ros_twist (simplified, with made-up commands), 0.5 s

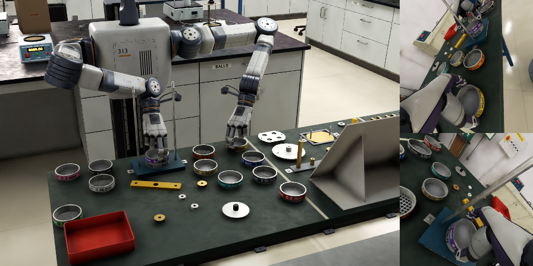R 409 4 57, 1 -8 -100, 100 2 0, 74, tips 15 4 124, 23 92 125, 6 94 125, -10 43 56, -22 42 51. L 366 316 24, 7 5 -100, -64 77 0, 74, tips 15 -3 125, 23 -92 126, 6 -92 125, -10 -41 57, -22 -41 52. Base. Camera 1772 -300 800, -85 29 -43, 32 95 -1

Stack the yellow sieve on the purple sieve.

right_twist: {linear: {x: 0.000, y: 0.000, z: 0.001}, angular: {x: 0.00, y: 0.00, z: 0.00}}
right_gripper: {position: 0.096}
right_thumb: {thumb_x: -0.001, thumb_y: -0.048, thumb_z: 0.000}
right_index: {index_x: 0.001, index_y: 0.025, index_z: 0.000}
right_middle: {middle_x: -0.001, middle_y: 0.037, middle_z: 0.000}
right_ring: {ring_x: 0.000, ring_y: -0.004, ring_z: 0.006}
right_little: {little_x: -0.001, little_y: -0.001, little_z: 0.004}
left_twist: {linear: {x: 0.000, y: 0.000, z: 0.000}, angular: {x: 0.00, y: 0.00, z: 0.00}}
left_gripper: {position: 0.059}
left_thumb: {thumb_x: 0.000, thumb_y: 0.000, thumb_z: 0.000}
left_index: {index_x: 0.000, index_y: 0.000, index_z: 0.000}
left_middle: {middle_x: 0.000, middle_y: 0.000, middle_z: 0.000}
left_ring: {ring_x: -0.002, ring_y: -0.002, ring_z: -0.002}
left_little: {little_x: 0.000, little_y: 0.000, little_z: 0.000}
cmd_vel: {linear: {x: 0.000, y: 0.000}, angular: {z: 0.000}}
